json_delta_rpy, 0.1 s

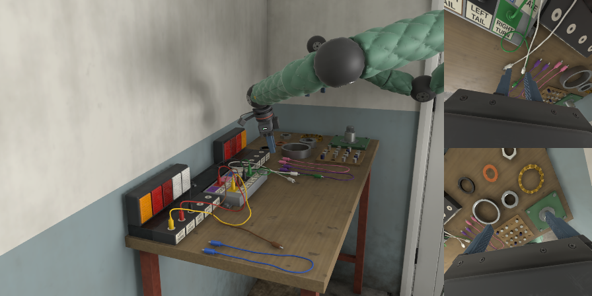R 887 5 256, 0 0 -100, 0 -100 0, 110. L 726 485 133, -5 -28 -96, 62 -76 19, 28. Camera -274 1626 604, 71 -64 -30, -67 -74 -3

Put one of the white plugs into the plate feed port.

{"right": {"position": {"x": 0.4, "y": 0.1, "z": -0.4}}, "left": {"position": {"x": 1.7, "y": -15.3, "z": -10.6}, "rotation": {"roll": -2.9, "pitch": 5.8, "yaw": 0.7}}}
